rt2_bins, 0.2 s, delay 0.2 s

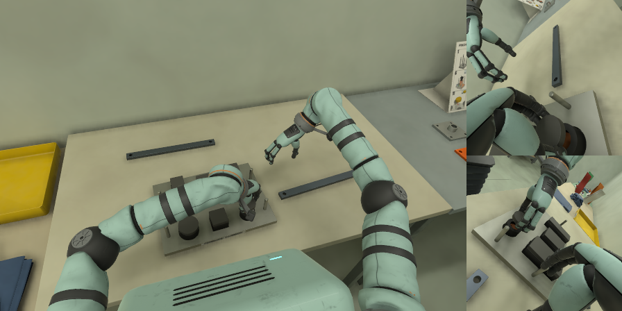R 611 -299 977, 0 0 -100, -1 100 0, 64, tips 12 1 105, 18 77 105, 3 78 105. L 510 -161 927, 0 0 -100, -60 80 0, 37, tips 12 -15 105, 18 -64 105, 3 -65 105. Base. Camera 105 17 1583, 66 -21 -72, -27 -96 3

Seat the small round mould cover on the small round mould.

0 128 128 128 128 128 128 51 128 128 128 128 128 128 128 128 128 128 129 120 129 126 128 185 128 128 128 128 128 128 128 128 128 128 128 128
